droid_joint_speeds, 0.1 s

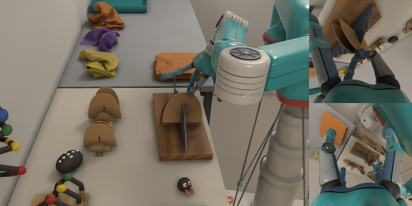R joints 122 47 -55 109 135 -104 11, 247 -80 441, 0 0 -100, 0 100 0, 126, tips 0 -73 123, 72 0 123, 0 72 123, -72 0 123. L joints 76 66 -67 143 66 -95 16, 378 230 172, 44 10 -89, -23 97 -1, 0, tips 0 3 123, 96 0 109, 0 -5 124, -92 0 112. Torso joints 427. Camera 333 1101 682, 15 -83 -54, -98 -18 1

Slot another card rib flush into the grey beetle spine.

[-0.15, 0.02, -0.05, 0.26, -0.10, 0.18, 0.06, 0.00, 0.000, 0.000, 0.000, 0.000, 0.000, 0.000, 0.000, 0.000, 0.000, 0.000, 0.000, 0.000, -0.46, -0.18, -0.23, -0.04, -0.64, 0.06, 0.05, 1.00, 0.000, 0.000, 0.000, 0.000, 0.000, 0.000, 0.000, 0.000, 0.000, 0.014, 0.000, 0.003, 0.084]
